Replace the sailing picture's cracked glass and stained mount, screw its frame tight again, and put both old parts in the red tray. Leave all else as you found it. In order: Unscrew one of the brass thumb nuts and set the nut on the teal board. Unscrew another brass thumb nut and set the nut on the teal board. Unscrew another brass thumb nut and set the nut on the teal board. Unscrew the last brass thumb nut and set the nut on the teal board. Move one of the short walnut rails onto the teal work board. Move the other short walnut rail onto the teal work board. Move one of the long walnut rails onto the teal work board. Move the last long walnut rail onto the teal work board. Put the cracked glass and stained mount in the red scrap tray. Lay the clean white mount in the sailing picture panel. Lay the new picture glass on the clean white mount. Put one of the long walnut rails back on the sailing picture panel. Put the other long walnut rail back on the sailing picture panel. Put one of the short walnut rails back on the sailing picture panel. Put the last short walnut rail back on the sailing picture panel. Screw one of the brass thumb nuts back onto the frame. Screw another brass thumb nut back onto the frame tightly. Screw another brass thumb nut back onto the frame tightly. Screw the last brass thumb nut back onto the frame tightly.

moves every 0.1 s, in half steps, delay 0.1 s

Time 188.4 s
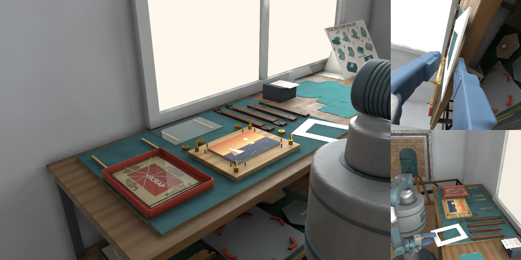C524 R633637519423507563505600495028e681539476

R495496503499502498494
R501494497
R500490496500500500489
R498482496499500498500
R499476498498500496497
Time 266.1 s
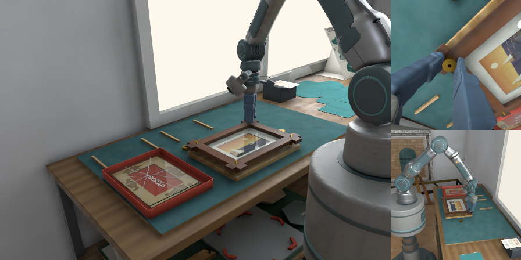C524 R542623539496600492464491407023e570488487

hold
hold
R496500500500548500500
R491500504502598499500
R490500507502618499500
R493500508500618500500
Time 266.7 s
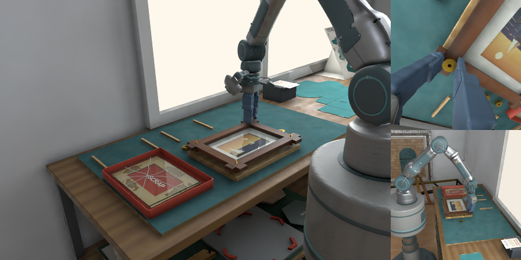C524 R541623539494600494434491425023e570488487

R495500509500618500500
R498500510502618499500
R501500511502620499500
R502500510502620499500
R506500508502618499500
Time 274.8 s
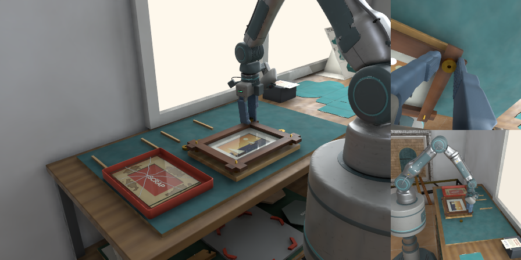C524 R546624544504600504570494571032e569488486

R502496499
R503496501500492500500
R497496504500450500500
R491498504500406500500
R486498504500386500500
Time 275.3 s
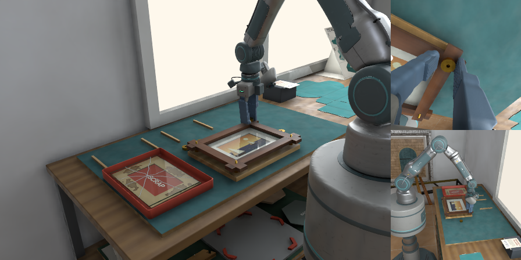C524 R546624545504600505559494581032e569488486

R485498501500384500500
R486496498500382500500
R486496493498382501500
R489498490498382501500
R490498489501382502500
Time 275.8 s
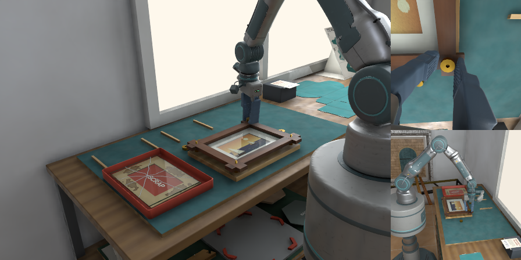C524 R542624545498600505455494589032e569488486

R493498486501382502500
R495496485498382501500
R497498484498382501500
R501498484498382501500
R506498484500382500500
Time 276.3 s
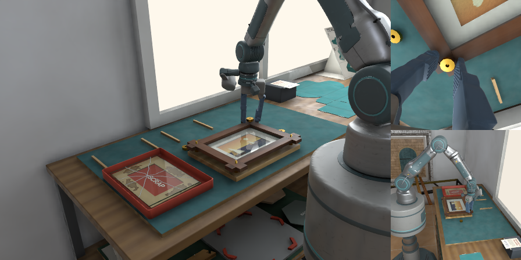C524 R540624541494600500401494489032e569488486

R508496485500382500500
R511498486498382501500
R513498490498382501500
R514498493498384501500
R515496495500384500500
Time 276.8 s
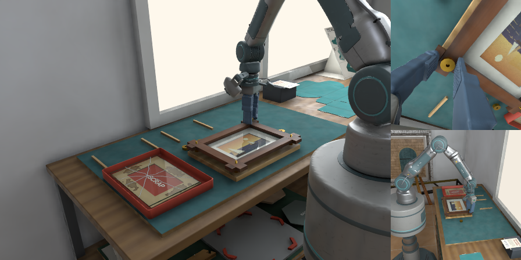C524 R542624538497600495456494411032e569488486

R516498497500382500500
R516498501500382500500
R514498507497382499500
R512498507499382498500
R509498509500382500500
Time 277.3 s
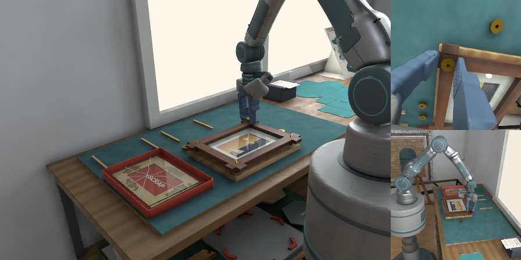C524 R546624539503600495560494420032e569488486

R507496510500384500500
R504496514500384500500
R502498513500390500496
R499500507500430500500
R498500501500476500485
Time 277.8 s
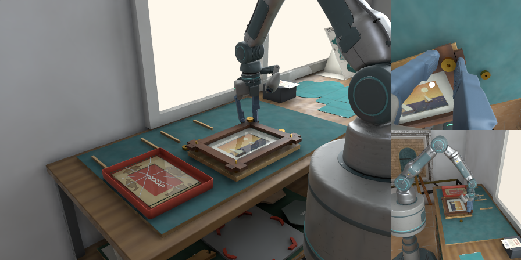C524 R547624542506600500599494516032e569488486

hold
R499498498
hold
hold
R499498498500500500490
hold
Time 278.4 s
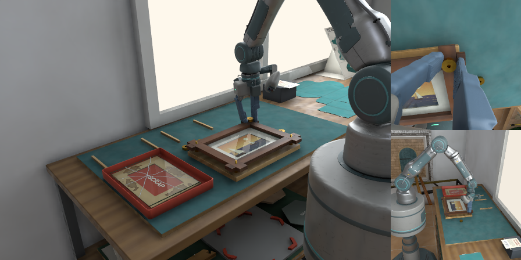C524 R547624543506600501596494526024e569488486

hold
R498498492500550500500
R500498487502598499500
R498498486502616499500
R495498485500618500500
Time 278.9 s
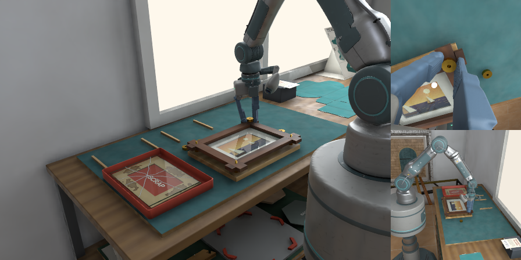C524 R547624541506600499599494491024e569488486

R491498486500620500500
R490498489500620500500
R487498491500618500500
R486498493500618500500
R486498498500616500500
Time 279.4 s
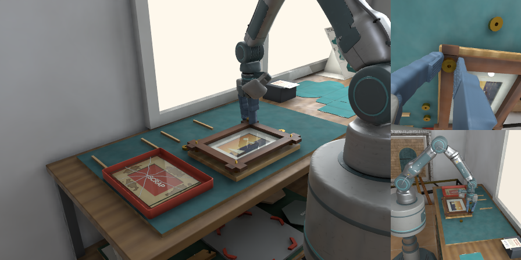C524 R545624539502600494536494407024e569488486

R487498500501616502500
R487498502503618501500
R488498503502618499500
R492498506500618500500
R493498508501618502500
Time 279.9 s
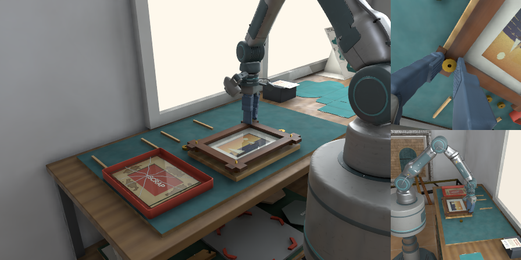C524 R541624540495600496425494434023e569488486

R495498509502618499500
R498498510502618499500
R500498509500618500500
R502498510500618500500
R504498509502618499500
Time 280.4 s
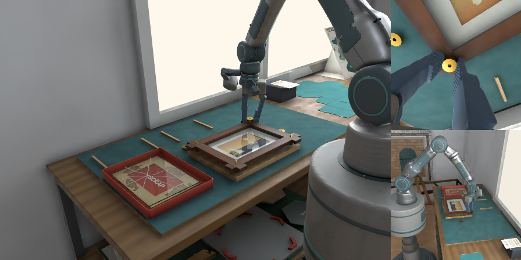C524 R541624543494600502404494527023e569488486

R506498508502618499500
R509498505502618499500
R510498502502618499500
R511498499502618499500
R510498498502618499500
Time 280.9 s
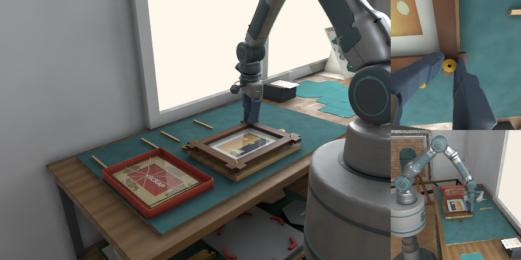C524 R543624545499600506481494598023e569488486

R511498495502618499504
R510498493501610497510
R505498496499570498509
R503498496
hold
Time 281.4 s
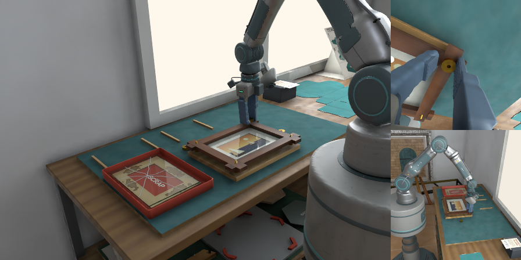C524 R546624544504600504569494572033e569488486

R502496499502490499500
R496496502500450500500
R491496504500406500500
R489498505500386500500
R487498502500384500500
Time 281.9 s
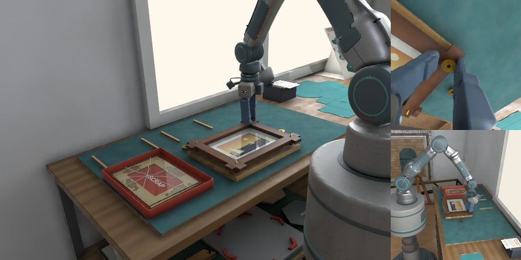C524 R545624545503600505541494591032e569488486

R486498498500382500500
R484498494499382503500
R487498491499382503500
R490496489500382500500
R493496486500382500500
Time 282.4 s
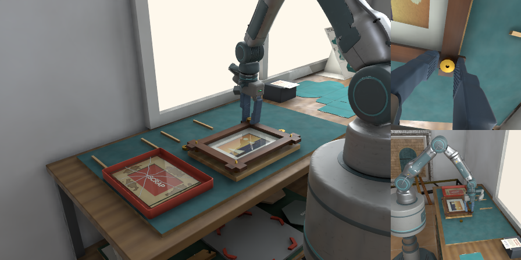C524 R541624544496600505437494578032e569488486

R495498485498382501500
R499498485498382501500
R501498484499382503500
R503498483501382502500
R508498485500382500500
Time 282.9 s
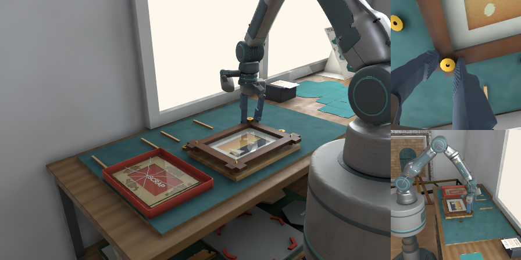C524 R540624541494600499403494478032e569488486

R511496486500382500500
R513496490498382501500
R514498493498382501500
R516498497500382500500
R517498499500384500500
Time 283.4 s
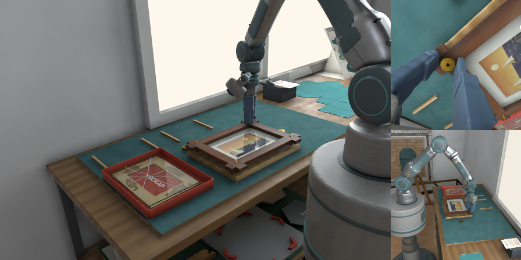C524 R542624538498600494476494403032e569488486

R515498499499384498500
R513498505499382498500
R512498507500382500500
R511498510500382500500
R508496512500382500500
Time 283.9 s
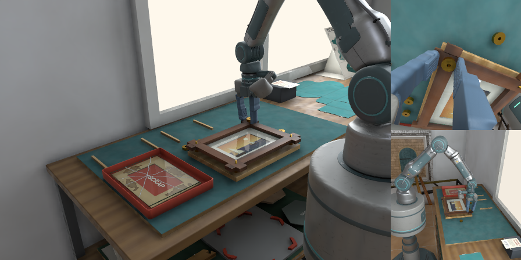C524 R546624539504600496576494435032e569488486

R503496512500382500500
R502498513500392500496
R499498507500432500500
R496498502500476500487
R496498497
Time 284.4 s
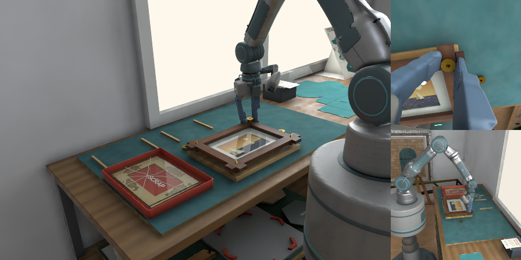C524 R547624543506600501596494526025e569488486

hold
hold
R501498497500500500493
hold
hold
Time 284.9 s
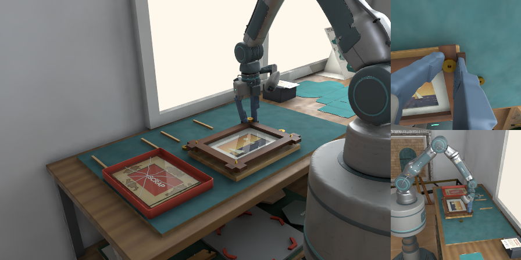C524 R547624543506600501596494526023e569488486

R500498491500546500500
R500498487500592500500
R498498486502610499500
R495498485502612499500
R493498486500612500500
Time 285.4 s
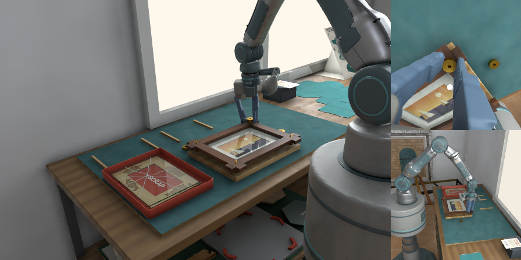C524 R547624541506600498593494463023e569488486

R490498487500610500500
R489498490500610500500
R487498491501612502500
R486498493501612502500
R485498496501612502500
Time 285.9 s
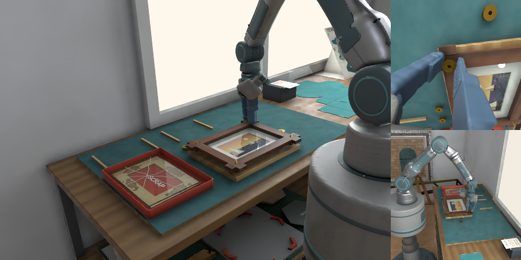C524 R544624539501600494515494401023e569488486

R485498501500612500500
R486498502500610500500
R486498504503610501500
R488498508503612501500
R491498509503612501500
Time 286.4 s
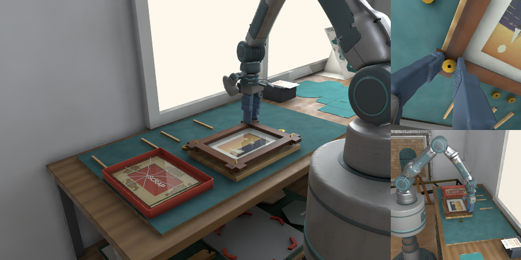C524 R541624540495600496423494437023e569488486

R492498511500612500500
R496498511500610500500
R499498512503610501500
R501498511502612499500
R503498512502612499500
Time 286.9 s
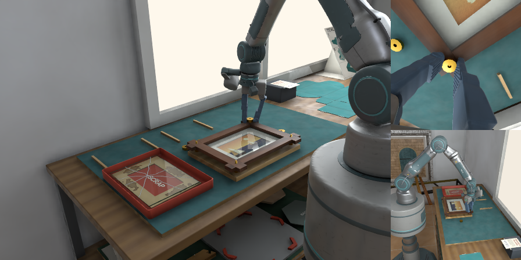C524 R541624543494600502406494535023e569488486

R506498508502612499500
R508498507502612499500
R509498505502612499500
R511498504502612499500
R511498499502612499500
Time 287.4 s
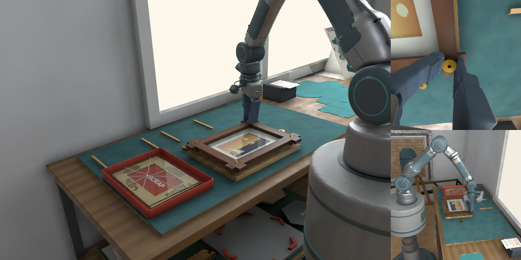C524 R543624545499600505483494598023e569488486

R512498497502606499500
R507498497501566497500
R505498496499526498500
hold
hold
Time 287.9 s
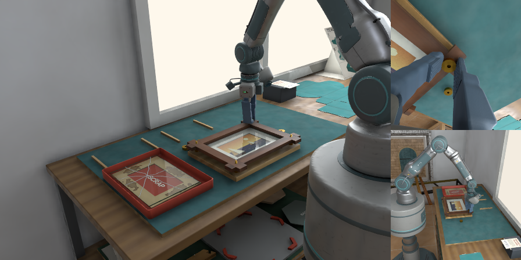C524 R545624545503600505541494591024e569488486

R504498494500540500500
R507498492500572500500
R506500493500554500500
R502500495500520500500
R501498497500504500500
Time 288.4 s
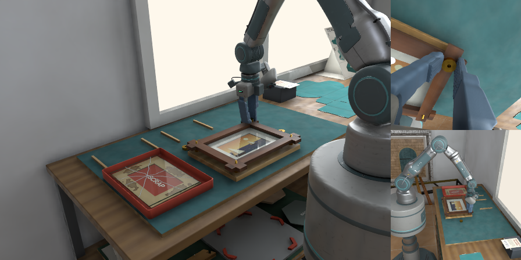C524 R546624544504600504570494571024e569488486

hold
R499498498500500500510
hold
hold
R501498497
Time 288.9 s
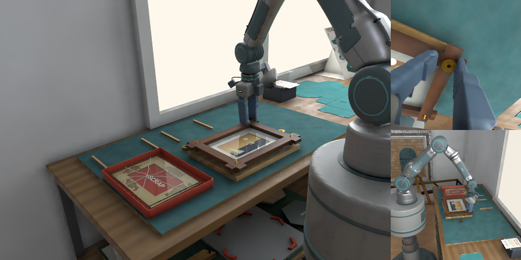C524 R546624544505600504571494571034e569488486

R501498497500500500504
R502496499
R500490500
R497468499
R491448495500492500500
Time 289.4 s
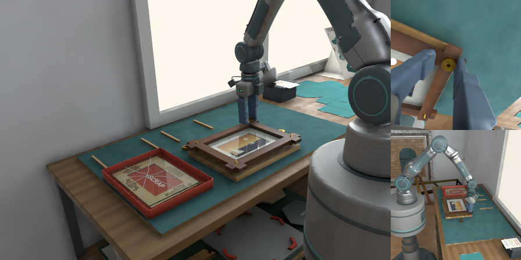C524 R546623544505600504571494571038e569488486

R468454484500458500500
R444474471500422500500
R428490465500400500500
R420494463500394500500
R417496460498392501500
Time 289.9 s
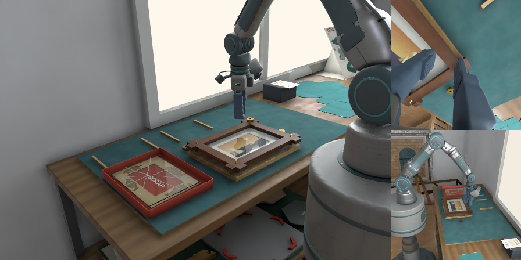C524 R533615538502600506518494598038e566483478

R419498459499392503500
R419498461499392503500
R419498461499392503500
R420498458498392501500
R420498458498392501500
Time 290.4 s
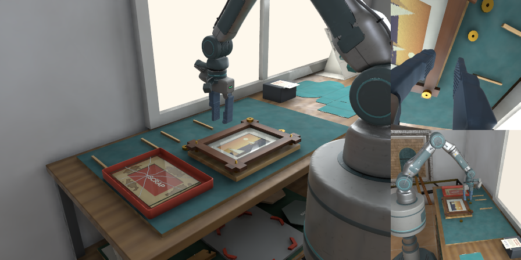C524 R511615528496600504426494567038e557484473

R420498458499394503500
R421498460499394503500
R423498459499392503500
R426502460498396501500
R441520468498416501500
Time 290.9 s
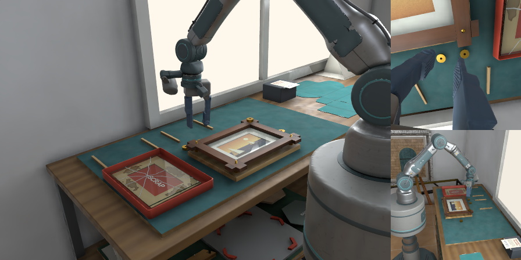C524 R486616516495600498407495464038e544490469

R458540478499440503500
R481554489499468503500
R497554495
R504532498
R504508500
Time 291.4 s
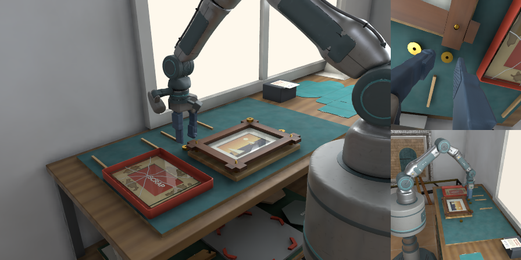C524 R480627513495600496421494439038e537497472

hold
hold
hold
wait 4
R506512499500478500496
R508530498500460500500
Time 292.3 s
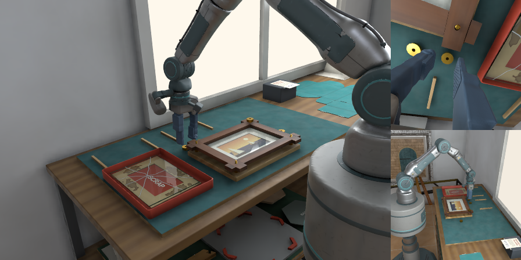C524 R481628513495600496421494439038e537498472

R506534499500470500500
R504526500500488500497
R504514500
R504504500501500502497
hold
